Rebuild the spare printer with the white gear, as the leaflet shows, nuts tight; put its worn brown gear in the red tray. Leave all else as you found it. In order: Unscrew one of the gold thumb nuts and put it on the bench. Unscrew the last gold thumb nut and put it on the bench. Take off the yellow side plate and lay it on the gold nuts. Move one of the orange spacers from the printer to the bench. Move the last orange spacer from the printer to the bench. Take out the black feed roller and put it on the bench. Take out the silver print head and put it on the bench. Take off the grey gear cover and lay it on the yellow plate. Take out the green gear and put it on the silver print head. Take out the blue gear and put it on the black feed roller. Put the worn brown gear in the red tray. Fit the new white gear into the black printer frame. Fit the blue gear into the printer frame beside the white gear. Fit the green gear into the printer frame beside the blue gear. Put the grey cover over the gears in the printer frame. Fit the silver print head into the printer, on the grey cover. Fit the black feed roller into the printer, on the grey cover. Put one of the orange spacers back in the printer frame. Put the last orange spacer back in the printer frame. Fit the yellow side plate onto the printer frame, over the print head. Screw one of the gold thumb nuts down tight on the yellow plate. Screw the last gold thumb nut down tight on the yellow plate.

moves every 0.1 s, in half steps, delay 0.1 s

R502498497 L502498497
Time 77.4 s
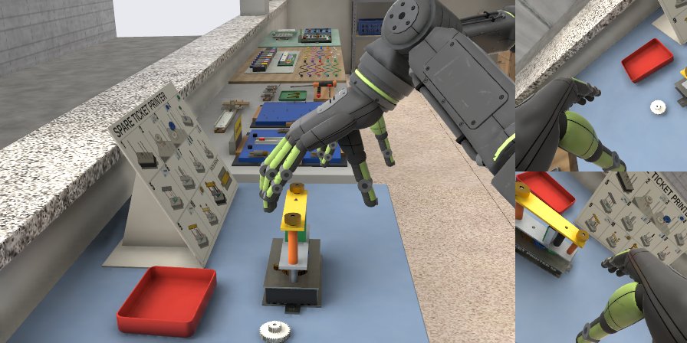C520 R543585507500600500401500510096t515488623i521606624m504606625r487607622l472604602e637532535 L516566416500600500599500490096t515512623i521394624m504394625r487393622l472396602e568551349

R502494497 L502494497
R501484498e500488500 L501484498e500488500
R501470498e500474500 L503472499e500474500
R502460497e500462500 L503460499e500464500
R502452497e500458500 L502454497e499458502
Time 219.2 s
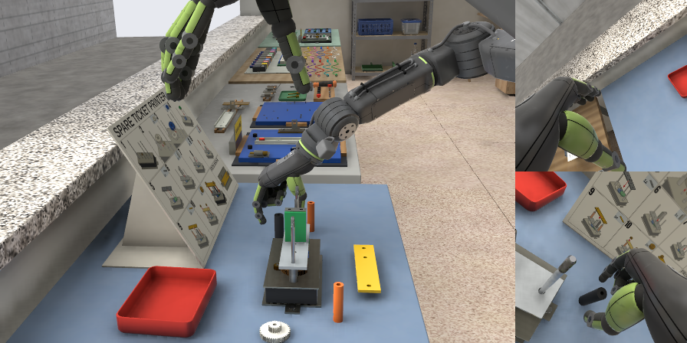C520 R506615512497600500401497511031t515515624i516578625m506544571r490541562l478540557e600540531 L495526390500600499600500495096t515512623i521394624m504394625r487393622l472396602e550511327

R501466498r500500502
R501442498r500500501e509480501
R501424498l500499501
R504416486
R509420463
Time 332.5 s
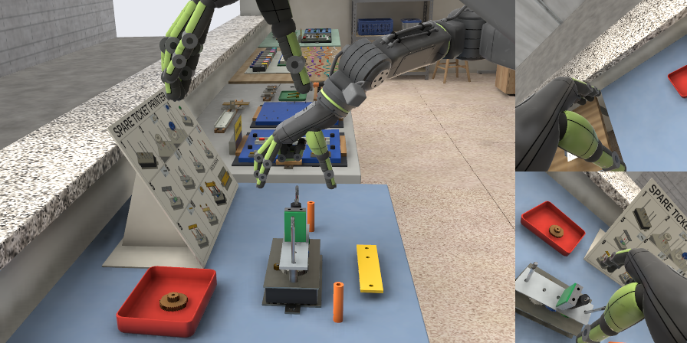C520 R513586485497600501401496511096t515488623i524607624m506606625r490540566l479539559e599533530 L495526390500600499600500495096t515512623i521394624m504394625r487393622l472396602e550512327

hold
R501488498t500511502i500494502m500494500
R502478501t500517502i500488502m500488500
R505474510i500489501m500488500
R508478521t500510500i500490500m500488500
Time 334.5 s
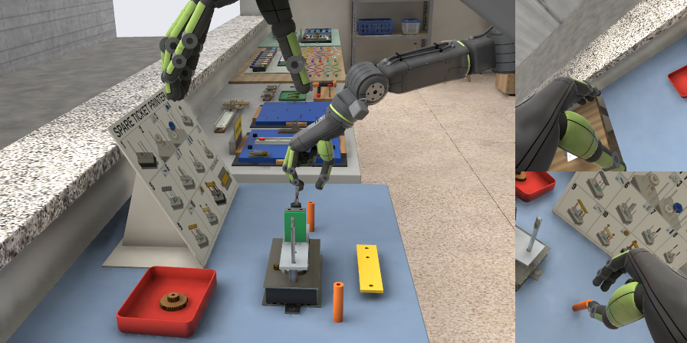C520 R522603524499600501401499510025t515527624i523567625m507567625r490540566l479539559e621541536 L495526390500600499600500495096t515512623i521394624m504394625r487393622l472396602e550512327

R504530509500500500500
R502524504
R503516499
hold
R501500498
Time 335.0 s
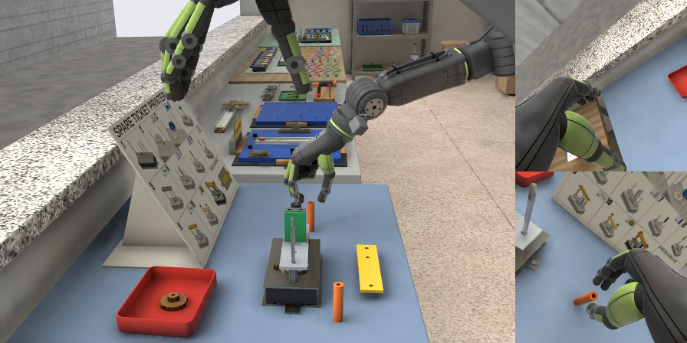C520 R523609526499600500401499510027t515526625i523567625m507568626r490540566l479539559e620541536 L495526390500600499600500495096t515512623i521394624m504394625r487393622l472396602e550512327

hold
hold
R502508497
R503522495
R503524495
R502516497
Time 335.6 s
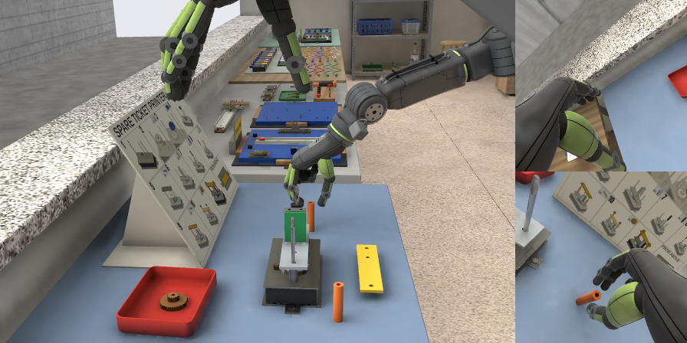C520 R523612526499600500401499510027t515526625i523567625m507568626r490540566l479539559e619541535 L495526390500600499600500495096t515512623i521394624m504394625r487393622l472396602e550512327

R503508499
Re494494501
hold
R501496498500500500500
R502498497
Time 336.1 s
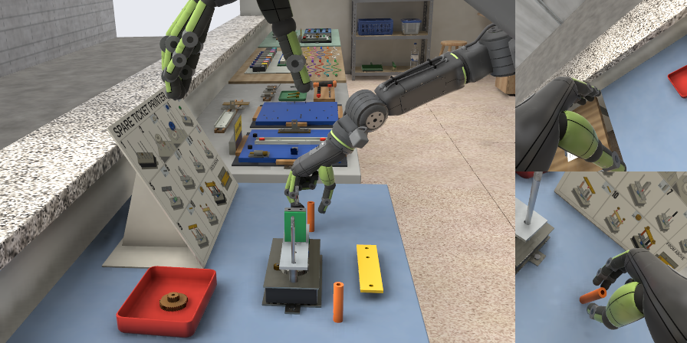C520 R523615526499600500401499510027t515526625i523567625m507568626r490540566l479539559e618541535 L495526391500600499600500495096t515512623i521394624m504394625r487393622l472396602e550511327

Rt500506500i500496500m500494500
hold
Rt500506500i500496500m500494500
Rt500505500i500496500m500494500
Rt500505500i500496500m500494500
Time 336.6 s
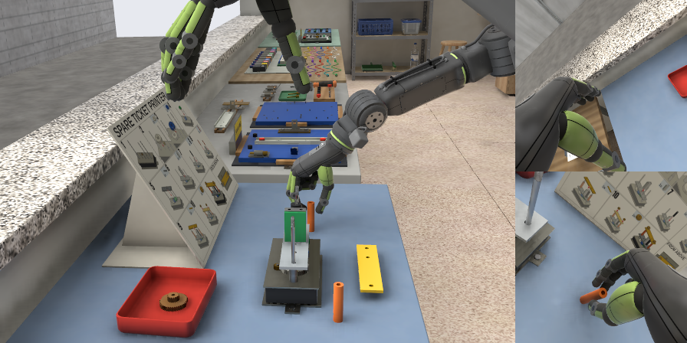C520 R523615526499600500401499510016t515532625i523563625m507562626r490540566l479539559e618541535 L495526390500600499600500495096t515512623i521394624m504394625r487393622l472396602e550511327

Rt500505500i500496500m500494500
Rt500500499i500496500m500499499
Rt500500499i500496500
Ri500495500
Ri500495500
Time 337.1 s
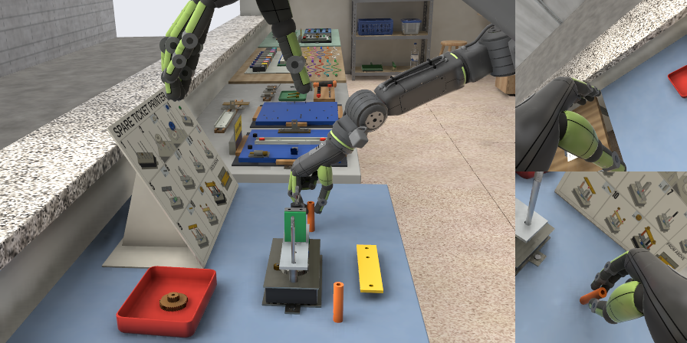C520 R523615526499600500401499510010t515533624i524558625m507558625r490540566l479539559e618541535 L495526390500600499600500495096t515512623i521394624m504394625r487393622l472396602e550511327

Rt500504499i500499499m500498499
Rt501509498i499499499m499496499r500500498l500500498
R501494498t501512497i499498498m499495498r500500497l501500497
R502478497t501508498m500497499
R500458493i499495498m500496498r500500497l501501497
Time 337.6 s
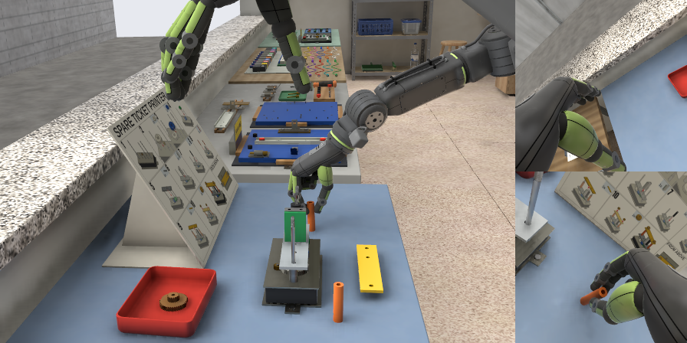C520 R523615526499600500401499510007t515535624i524557625m506557625r490540564l479539558e618541535 L495526390500600499600500495096t515512623i521394624m504394625r487393622l472396602e550511327

R496440479m500496499r500500497
R493430465l500500498
R488424450i499496499m500497499r500500497l500500498
R485424439
R485426437
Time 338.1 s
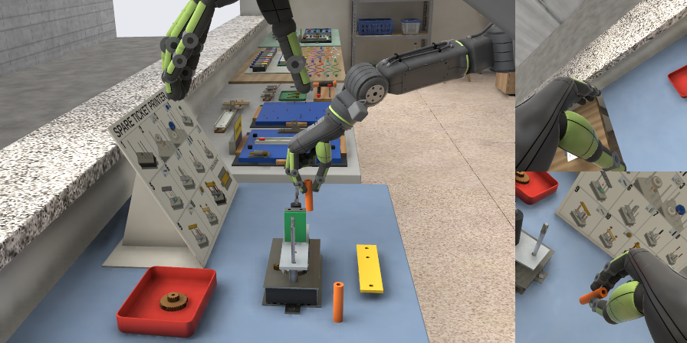C520 R520597517499600500401499510007t515535624i523557625m506557625r490540560l479540554e618539535 L495526390500600499600500495096t515512623i521394624m504394625r487393622l472396602e550511327

R485426437t501507498m500496498r500501498l500501498e469480493
R487426438499500502500e469474493
R485426439
R487436438m500497499r499501499l500501499
R487448441
